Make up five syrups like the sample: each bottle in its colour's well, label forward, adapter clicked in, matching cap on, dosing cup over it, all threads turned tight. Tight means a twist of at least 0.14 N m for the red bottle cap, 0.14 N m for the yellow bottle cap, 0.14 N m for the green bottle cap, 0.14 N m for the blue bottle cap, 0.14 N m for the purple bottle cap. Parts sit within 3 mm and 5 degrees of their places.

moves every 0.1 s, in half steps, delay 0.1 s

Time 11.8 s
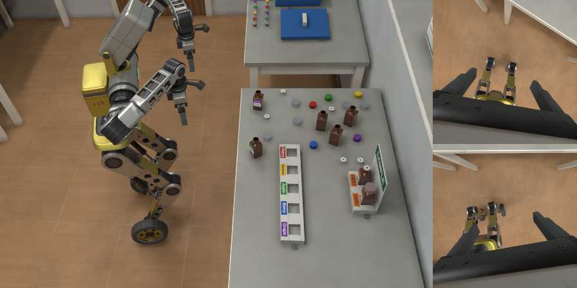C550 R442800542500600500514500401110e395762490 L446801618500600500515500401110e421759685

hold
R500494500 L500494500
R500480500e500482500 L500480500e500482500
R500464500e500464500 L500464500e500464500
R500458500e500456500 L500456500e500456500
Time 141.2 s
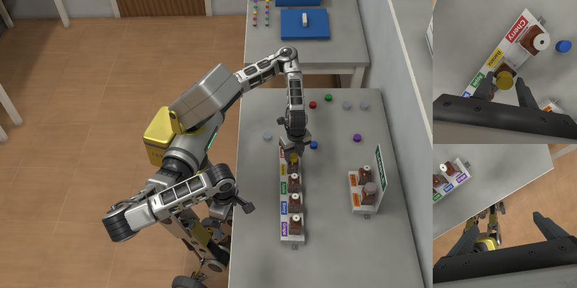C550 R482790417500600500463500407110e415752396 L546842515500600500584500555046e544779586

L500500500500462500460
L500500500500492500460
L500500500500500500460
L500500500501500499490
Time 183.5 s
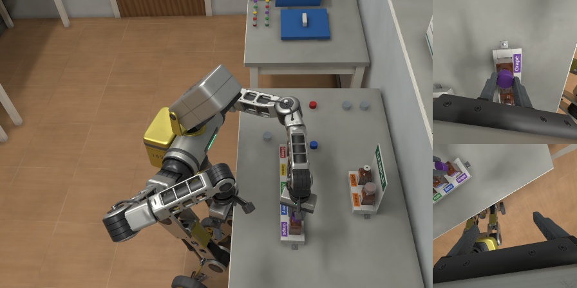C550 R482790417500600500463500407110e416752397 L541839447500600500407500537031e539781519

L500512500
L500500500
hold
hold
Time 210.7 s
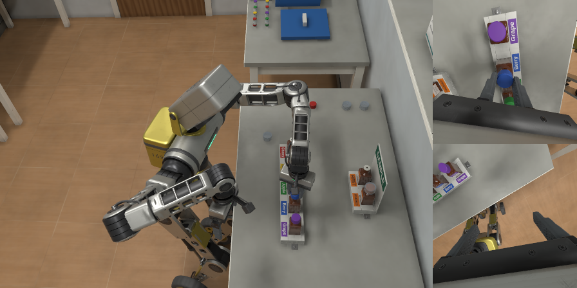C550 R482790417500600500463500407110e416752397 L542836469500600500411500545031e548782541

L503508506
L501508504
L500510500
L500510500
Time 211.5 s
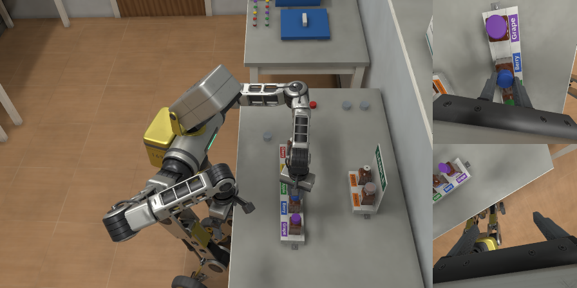C550 R482790417500600500463500407110e416752397 L543840469500600500411500545031e549784541

L500508500
hold
L500500500
hold
hold
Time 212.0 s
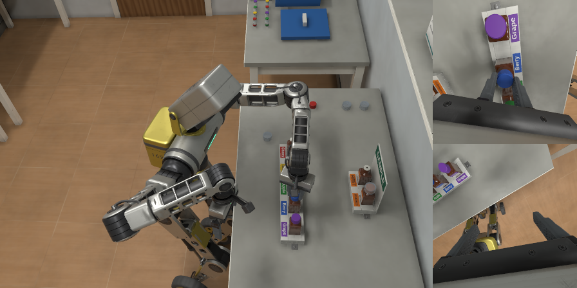C550 R482790417500600500463500407110e416752397 L543841470500600500411500545031e549784541

hold
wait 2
L500504500500546500500
L500506500500590500500
L500506500500608500500
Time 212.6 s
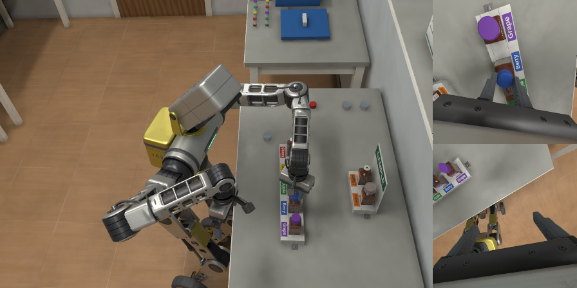C550 R482790418500600500463500407110e416752397 L543841470500600500429500571031e549785542

L501506499500610500500
L501506499500610500500
L501506499500610500500
L501506499500612500500
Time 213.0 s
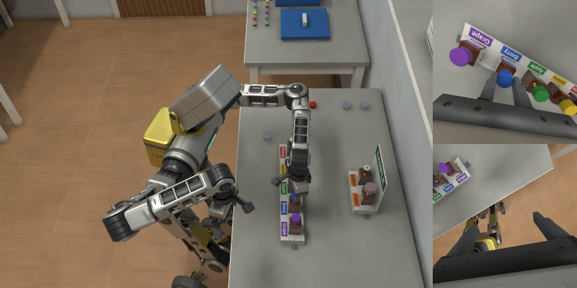C550 R482790418500600500463500407110e416752397 L543841470500600500491500600031e549786541

L501506499500612500500
L501506499500610500500
L501506499500610500500
L501508499500610500500
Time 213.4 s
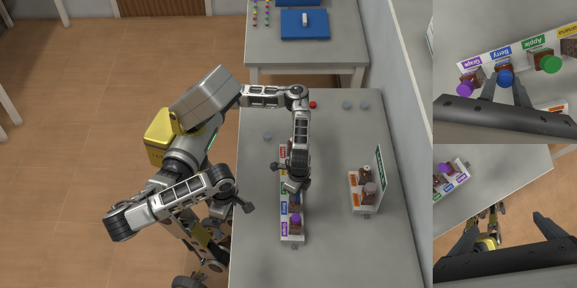C550 R482790418500600500463500407110e416752397 L543841469500600500574500568031e549788541

L501508499500610500500
L501506499500610500500
L500508500500612500500
L499508499500612500500
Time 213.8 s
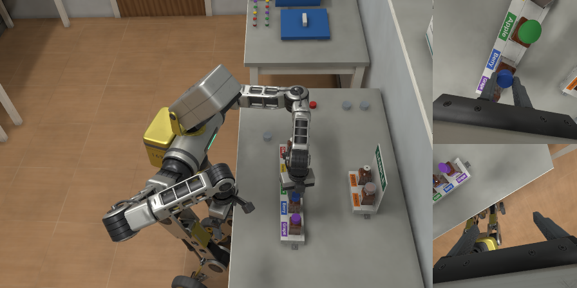C550 R482790418500600500463500407110e416752397 L543841469500600500600500504031e549789541

L499508499500610500500
L499508499500610500500
L500508500500612500500
L500508500500612500500
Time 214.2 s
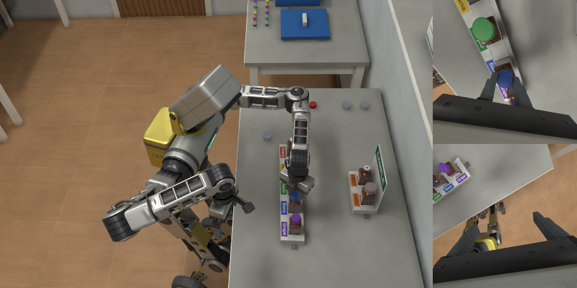C550 R482790418500600500463500407110e416752397 L543841469500600500571500430031e549790541

L499508499500610500500
L499506499500610500500
L499506499500612500500
L500508500501612501500
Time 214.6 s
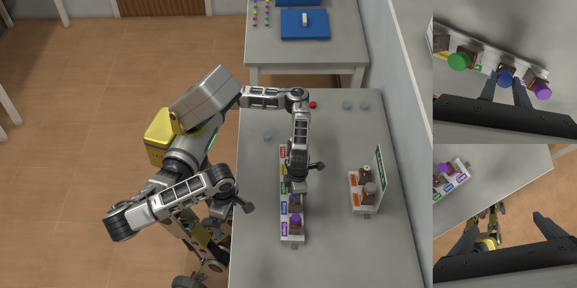C550 R482790418500600500463500407110e416752397 L543841470501600500498500400031e549791541

L500508500501610501500
L500508500500610500500
L500508500500612500500
L500508500501612501500
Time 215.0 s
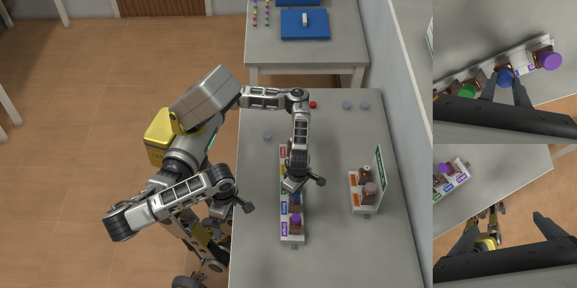C550 R482790418500600500463500407110e416752397 L543841470500600500426500432031e549792541

L500506500501604501500
L500506500500566500500
hold
hold
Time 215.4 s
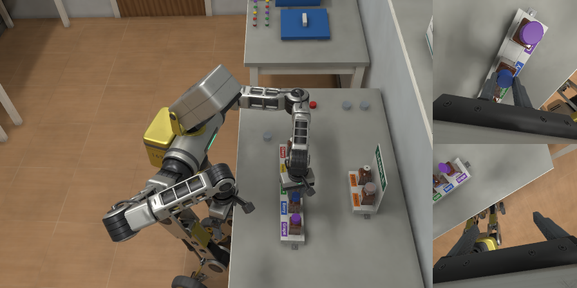C550 R482790417500600500463500407110e416752397 L543841470500600500401500485031e549792541

hold
L500500500
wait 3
L500500500500500500515
hold
hold
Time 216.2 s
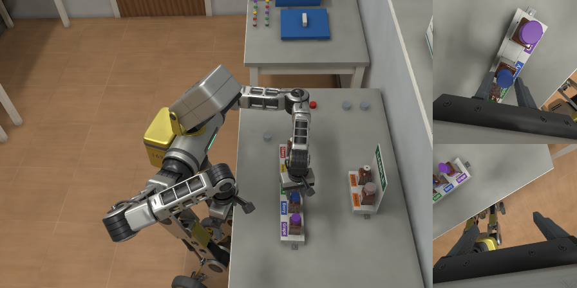C550 R482790417500600500463500407110e416752397 L543841470500600500401500485046e549792541

hold
L500502500500484500500
L500504500500442500500
L500506500500406500500
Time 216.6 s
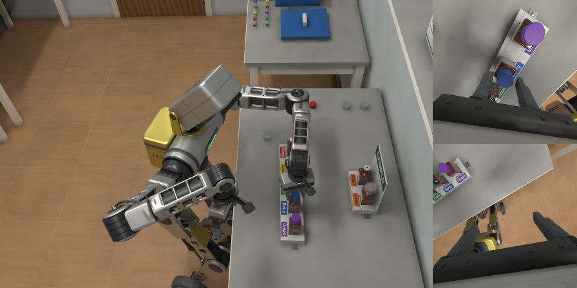C550 R482790417500600500463500407110e416752397 L543842470500600500406500467046e549792541

L499504499500392500500
L499502499500390500500
L500500500500390500500
L501500501500390500500
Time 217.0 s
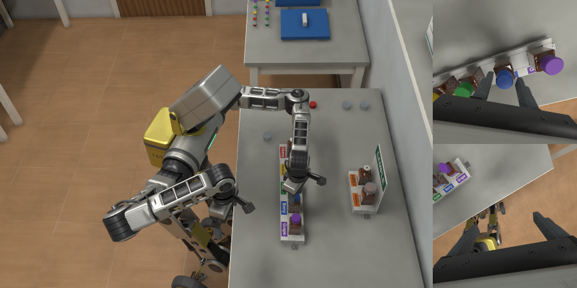C550 R482790417500600500463500407110e416752397 L542842469500600500458500409046e549792541

L500500500500390500500
L500500500500390500500
L500500500500390500500
L500500500500390500500
